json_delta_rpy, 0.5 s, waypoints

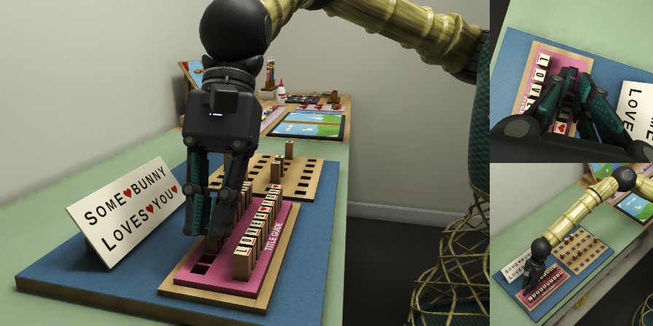R 841 315 846, 19 39 -90, 91 -42 1, 15. Camera 866 703 1036, -16 -94 -30, -99 16 1

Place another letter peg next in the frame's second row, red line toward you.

{"arm": {"position": {"x": 0.2, "y": -0.1, "z": -0.3}, "grip": 0.23}}
